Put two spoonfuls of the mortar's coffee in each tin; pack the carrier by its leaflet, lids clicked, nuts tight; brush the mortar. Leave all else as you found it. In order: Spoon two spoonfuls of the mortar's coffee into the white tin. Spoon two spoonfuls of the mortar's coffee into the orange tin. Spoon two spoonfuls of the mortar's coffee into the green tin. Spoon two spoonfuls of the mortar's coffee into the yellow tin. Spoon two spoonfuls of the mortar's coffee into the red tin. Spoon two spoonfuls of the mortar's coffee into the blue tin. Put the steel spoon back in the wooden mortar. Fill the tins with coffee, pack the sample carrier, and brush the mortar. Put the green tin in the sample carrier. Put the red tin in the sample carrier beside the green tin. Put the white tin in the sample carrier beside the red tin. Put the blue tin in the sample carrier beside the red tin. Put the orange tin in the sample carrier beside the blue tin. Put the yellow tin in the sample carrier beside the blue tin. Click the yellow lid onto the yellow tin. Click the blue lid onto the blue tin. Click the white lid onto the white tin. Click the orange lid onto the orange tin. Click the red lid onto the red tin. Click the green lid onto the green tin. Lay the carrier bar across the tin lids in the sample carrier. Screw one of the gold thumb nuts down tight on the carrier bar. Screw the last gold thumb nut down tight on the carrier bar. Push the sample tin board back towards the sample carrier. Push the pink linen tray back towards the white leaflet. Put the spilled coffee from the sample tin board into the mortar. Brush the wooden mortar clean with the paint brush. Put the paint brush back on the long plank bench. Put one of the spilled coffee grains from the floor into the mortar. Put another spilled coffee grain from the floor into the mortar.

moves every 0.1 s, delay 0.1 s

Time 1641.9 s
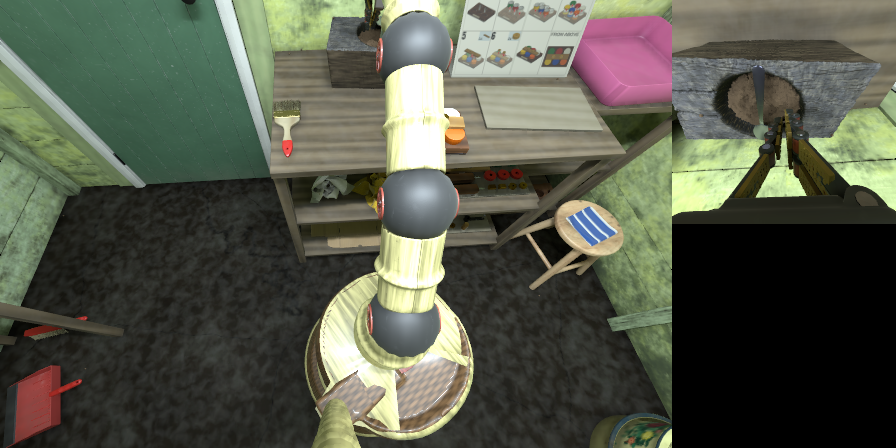C562 R534626491499589546400500498004e534569354 E465562

hold
hold
hold
R499497497
hold
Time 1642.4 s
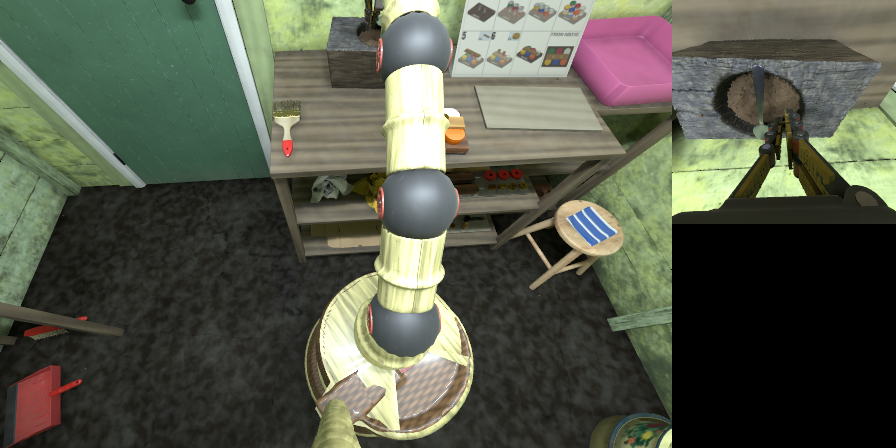C562 R534626491499589546400500498004e534569354 E465562

hold
hold
R500498498500500500520
R500498498
hold
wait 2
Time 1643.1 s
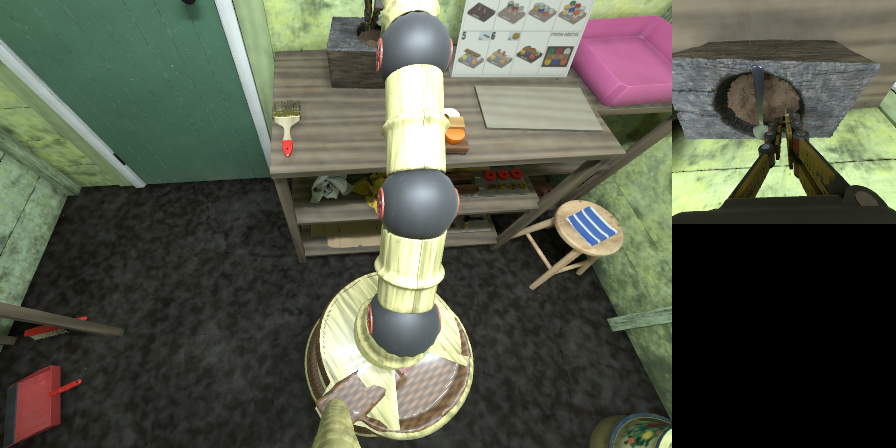C562 R533626491499589546400500498010e534569354 E465562

hold
hold
hold
hold
hold
